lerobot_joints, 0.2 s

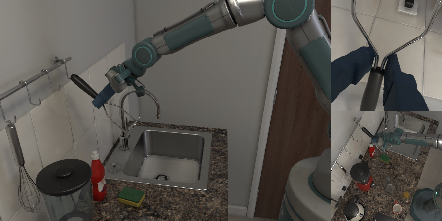R joints 4 29 89 1 17 -1, 789 -57 483, 70 -5 -71, 8 100 1, 19. Torso joints 450. Camera 414 743 873, 17 -88 -44, -98 -18 0
{"j1.pos": 4.4, "j2.pos": 29.1, "j3.pos": 88.7, "j4.pos": 1.1, "j5.pos": 17.1, "j6.pos": -0.7, "grip.pos": 21, "t1.pos": 450.0}

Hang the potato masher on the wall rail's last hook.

{"j1.pos": 4.4, "j2.pos": 29.9, "j3.pos": 92.6, "j4.pos": 4.5, "j5.pos": 5.9, "j6.pos": -3.9, "grip.pos": 0, "t1.pos": 450.1}
